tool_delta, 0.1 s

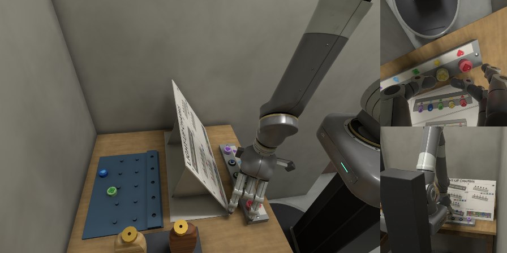R 203 581 395, -10 100 -2, -29 -5 -95, 28, tips 0 -28 157, 30 95 176, 0 24 159, -30 95 176. Base. Camera 1451, 3 64 77, 100 -4 0

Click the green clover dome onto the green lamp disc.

R487506480500500497502t500500500i500519489m500502500r500517491 B500500500
